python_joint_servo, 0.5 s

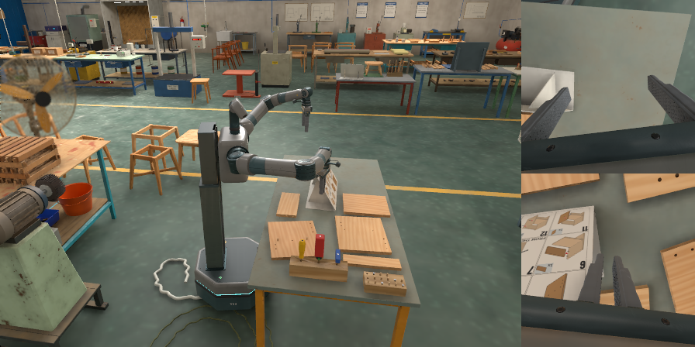R joints 101 40 -101 108 -83 84 -83, 581 -192 148, 0 0 -100, -50 -87 0, 16. L joints 120 59 -96 95 -72 108 -142, 561 417 358, 0 0 -100, 0 100 0, 128. Torso joints 624. Base. Camera 133 -2119 1220, 3 90 -44, 100 -4 -1
right.servo_j([1.767, 0.693, -1.763, 1.883, -1.451, 1.458, -1.449])
right.gripper.move(0.016)
left.servo_j([2.102, 1.022, -1.677, 1.654, -1.261, 1.890, -2.474])
left.gripper.move(0.128)
torso.move(0.624)
base.move(0.000, 0.000, 0.000)

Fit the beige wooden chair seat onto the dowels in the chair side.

right.servo_j([1.767, 0.692, -1.764, 1.882, -1.451, 1.458, -1.449])
left.servo_j([2.101, 1.022, -1.677, 1.653, -1.261, 1.890, -2.475])
base.move(0.009, 0.016, -0.012)
